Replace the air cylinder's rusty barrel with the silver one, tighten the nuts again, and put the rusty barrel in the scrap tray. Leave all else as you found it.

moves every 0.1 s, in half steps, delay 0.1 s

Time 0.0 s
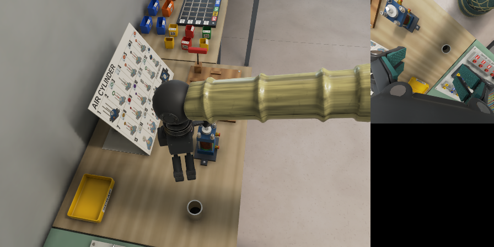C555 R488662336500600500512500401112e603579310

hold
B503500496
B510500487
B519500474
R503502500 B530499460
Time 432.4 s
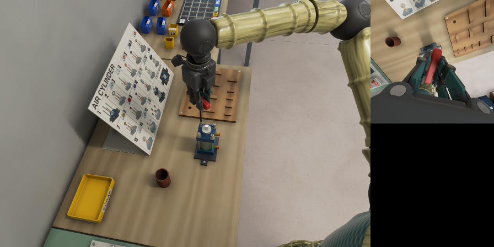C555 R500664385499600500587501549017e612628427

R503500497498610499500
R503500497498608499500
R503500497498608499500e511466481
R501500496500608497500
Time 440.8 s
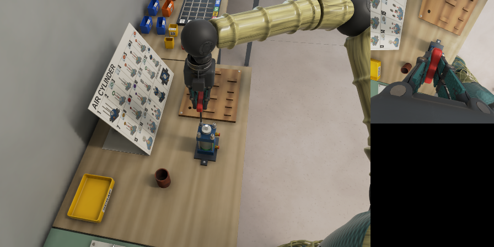C555 R501664385499600500595501470017e614623424

R501500496498610499500e508466478
R501500496498610499500
R500500497498610499500e508462472
R498500496498610499500
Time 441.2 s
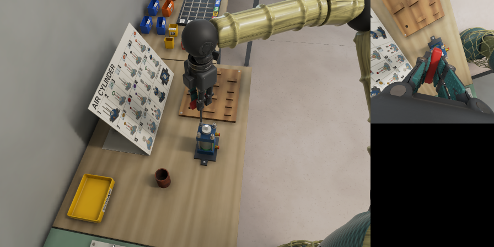C555 R501664385499600500543501410017e617615419

R498500496500612497500e506460468
R498500496501612498500
R500500497500610500500e509458465
R498500499500612500500
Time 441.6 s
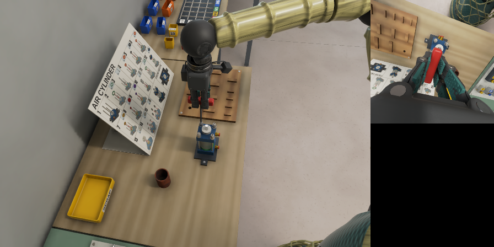C555 R501664385500600500462500407017e618606412

R498500499501612498500e505454457
R498500499501612498500
R500500497501610498500e503452447
R500500500501610498500
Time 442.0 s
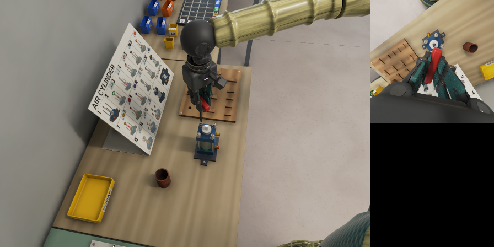C555 R501664384499600499406499465017e620596402

R498500499500610497500e496450436
R498500499500604497500e494454437
R500500497503590497500e494458439
R501500498503564497500
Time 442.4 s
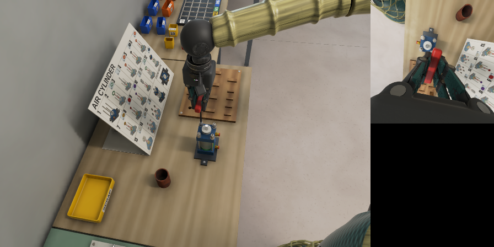C555 R500664385499600499409500542017e619586389

R501500498501530498500
R500500500500508497500
hold
R501500498
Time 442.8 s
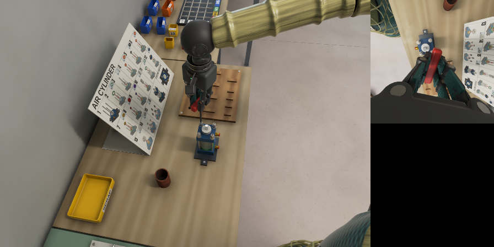C555 R500664385499600499420500560017e619584386

R501496498501498498500
R503486500501496498500
R503480500501480498500
R501482498501454498500e502520531
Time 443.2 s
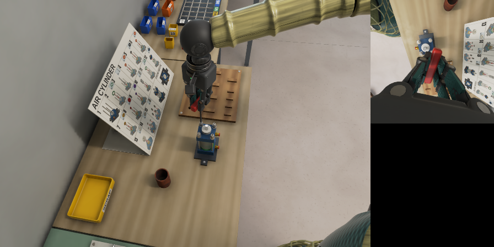C555 R500663385500600500418500557017e619584386

R498492499500426500500e503536552
R497500503500408500500e502544562
R502500501500398500500
R503498497498394499500e499548560
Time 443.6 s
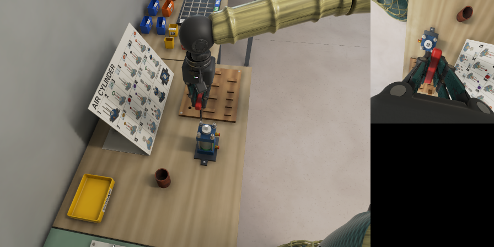C555 R500661385500600501400500503017e620593398

R500500497498392499500
R499502502499394502500e496548551
R500500500499394502500
R501498498500392500500e492548543
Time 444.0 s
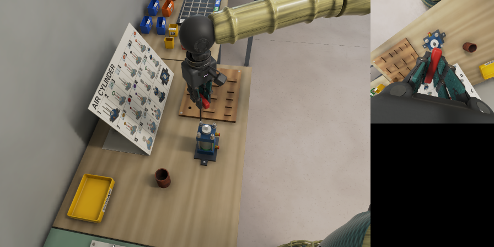C555 R500661385500600500428500431017e619603409

R501500498500404500500
R500502500500424500500
R501500498500446500500
R500502497500468500500e495516515
